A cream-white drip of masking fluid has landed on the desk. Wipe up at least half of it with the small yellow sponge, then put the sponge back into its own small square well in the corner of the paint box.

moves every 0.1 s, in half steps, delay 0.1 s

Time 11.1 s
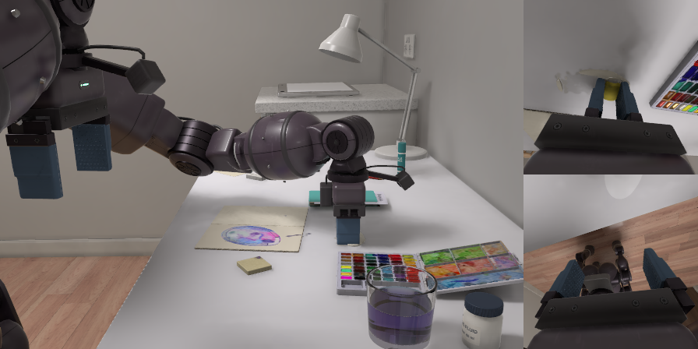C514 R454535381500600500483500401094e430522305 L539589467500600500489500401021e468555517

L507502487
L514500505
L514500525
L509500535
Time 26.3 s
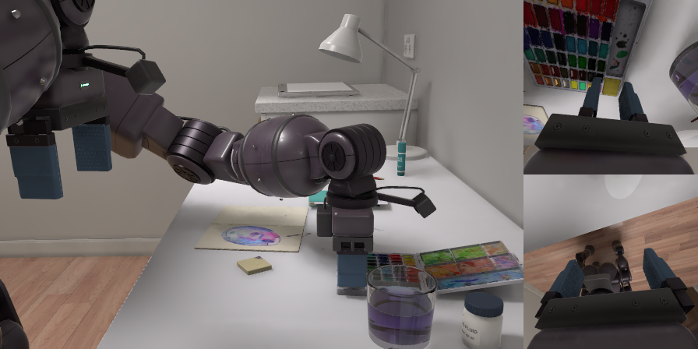C514 R454535381500600500483500401094e430523305 L533584422500600500485500401031e474550486

hold
hold
hold
L500500500500500500481
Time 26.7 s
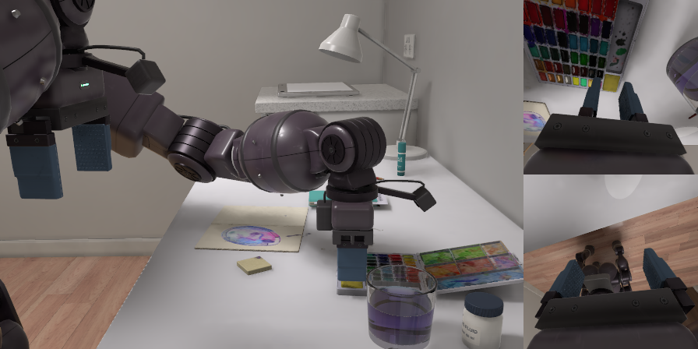C514 R454535381500600500483500401094e430523305 L533582422500600500485500401031e474550486

hold
hold
hold
hold
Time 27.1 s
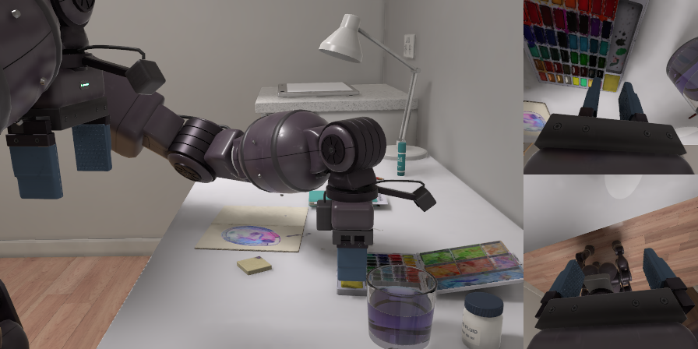C514 R454535381500600500483500401094e430523305 L533582422500600500485500401025e474550486

hold
L500504500
L502512498
L502518498
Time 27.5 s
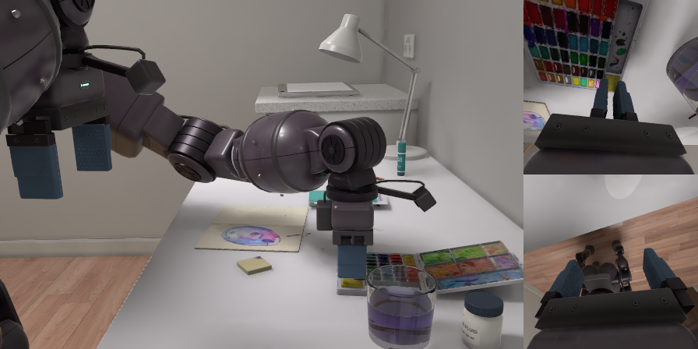C514 R454535381500600500483500401094e430523305 L533583422500600500485500401012e474550486

L500518498e500500502
L500514498
L500506500
hold
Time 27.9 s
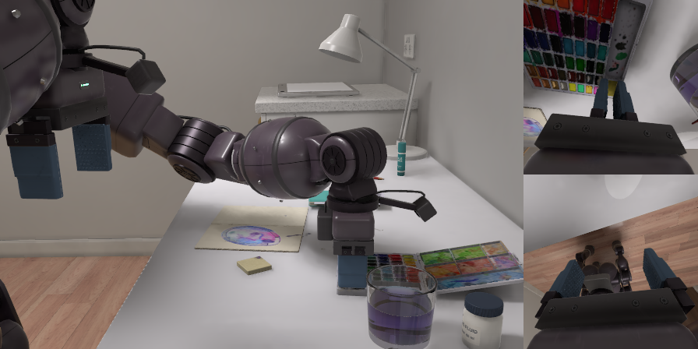C514 R454535381500600500483500401094e430523305 L533586422500600500485500401012e474550486

hold
L500488500
L500472500500500500519
L496452502
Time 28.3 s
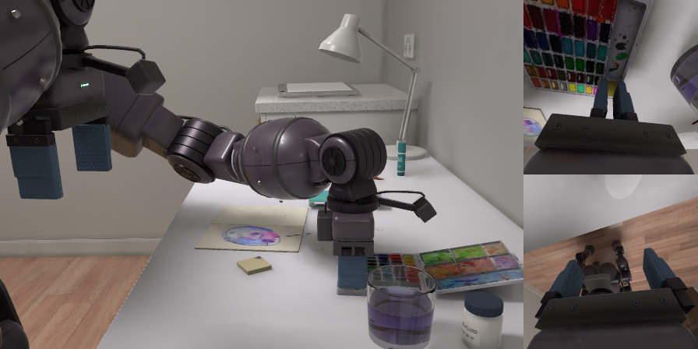C514 R454535381500600500483500401094e430523305 L533586422500600500485500401012e474550486

L488438501
L476434504
L466440503e508486523
L468456503e511480527
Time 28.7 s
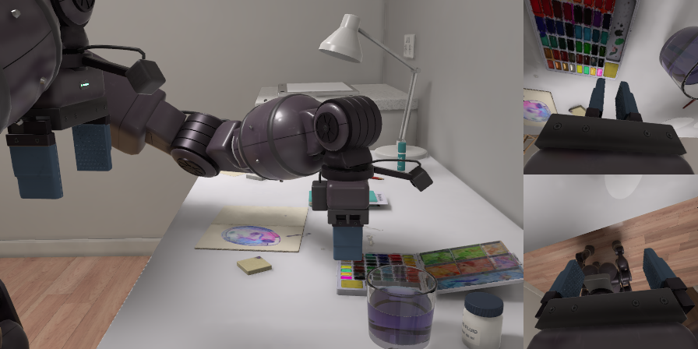C514 R454535381500600500483500401094e430523305 L531573422500600500485500401028e476548487

L480470502e514478523
L490486501e509486513
hold
L498498500
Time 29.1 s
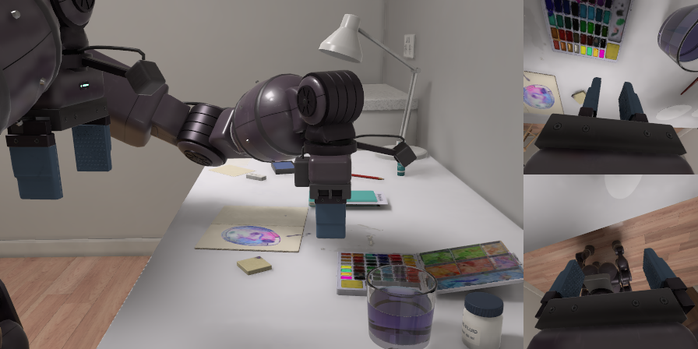C514 R454535381500600500483500401094e430523305 L526567423500600500486500401031e478544492

hold
L500502500
hold
hold
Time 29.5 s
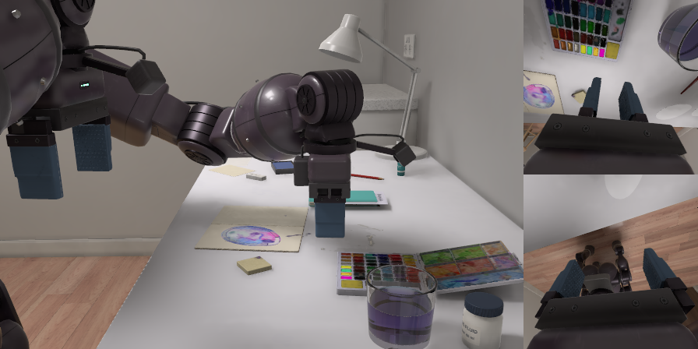C514 R454535381500600500483500401094e430523305 L526566423500600500486500401031e478544492

hold
hold
hold
hold
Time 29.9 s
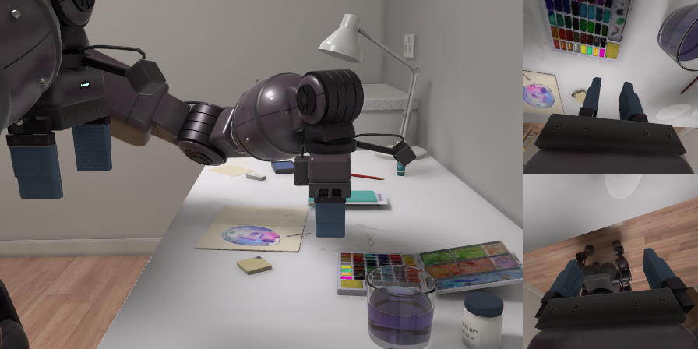C514 R454535381500600500483500401094e430523305 L526566423500600500486500401031e478544492

hold
hold
hold
hold
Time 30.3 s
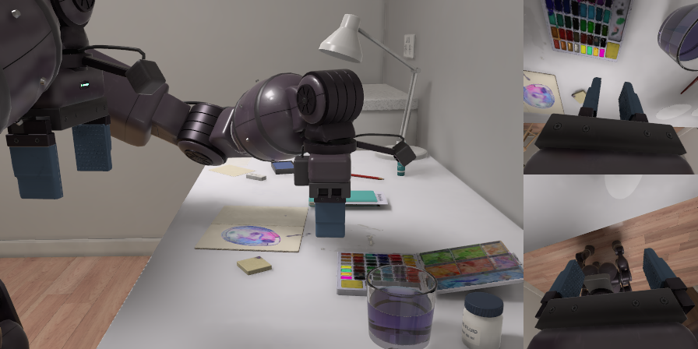C514 R454535381500600500483500401094e430523305 L526566423500600500486500401031e478544492

hold
hold
hold
hold
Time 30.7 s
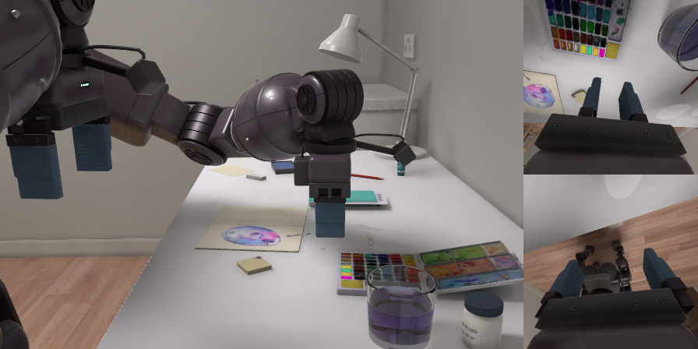C514 R454535381500600500483500401094e430523305 L526566423500600500485500401031e478544492

done
